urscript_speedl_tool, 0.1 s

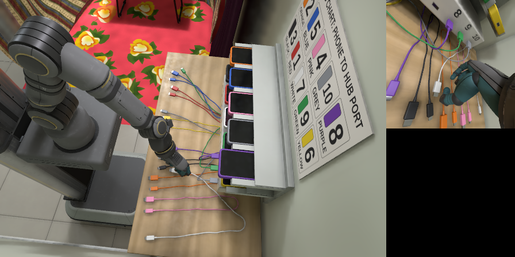R -24 793 254, -16 99 -5, 82 11 -56, 14, tips 14 20 91, 14 58 92, 5 37 62. Base. Camera 832, 4 89 46, 100 -4 0

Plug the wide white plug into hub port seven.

speedl(in_tool([-0.006, 0.005, 0.008, -0.05, 0.05, -0.98]), a=5)
rq_move(210)
set_thumb([0.000, 0.000, 0.000])
set_index([0.000, 0.000, 0.000])
set_middle([0.000, 0.000, 0.000])
set_base([0.000, 0.000, 0.00])
